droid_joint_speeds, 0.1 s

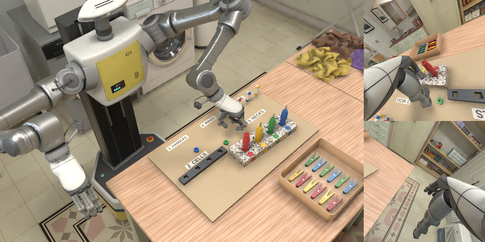R joints 47 96 -19 100 -95 82 -148, 553 -454 249, 0 0 -100, 98 -17 0, 104, tips 9 -10 133, 25 112 135, 7 113 135, -11 113 131. L joints 110 52 -107 125 64 -78 125, 628 117 119, 5 1 -100, -90 -42 -5, 18, tips 16 -27 122, 17 -75 123, 7 -47 80, -11 -43 71. Torso joints 620. Base. Camera 1128 -572 1076, -51 45 -73, 70 71 -6

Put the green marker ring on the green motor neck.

[-0.02, 0.02, 0.01, 0.02, 0.01, -0.02, 0.01, 0.00, 0.000, 0.000, 0.000, 0.000, 0.000, 0.000, 0.000, 0.000, 0.000, 0.000, 0.000, 0.000, -0.19, -0.41, -0.04, -0.16, 0.40, -0.44, 1.11, 0.83, 0.000, 0.000, 0.000, 0.000, 0.000, 0.000, 0.000, 0.000, 0.000, 0.000, 0.000, 0.000, 0.006, 0.000, 0.000, 0.00]
